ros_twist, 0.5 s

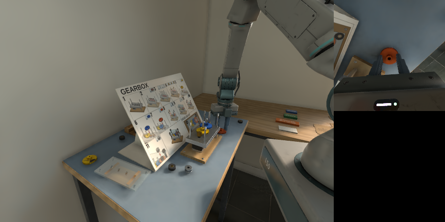R 259 -390 874, 1 0 -100, -94 -34 -1, 34. Base. Camera 345 320 1231, 24 -90 -37, -97 -25 -1

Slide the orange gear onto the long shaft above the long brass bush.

twist: {linear: {x: 0.000, y: 0.000, z: 0.000}, angular: {x: 0.00, y: 0.00, z: 0.00}}
gripper: {position: 0.000}
cmd_vel: {linear: {x: 0.000, y: 0.000}, angular: {z: 0.000}}
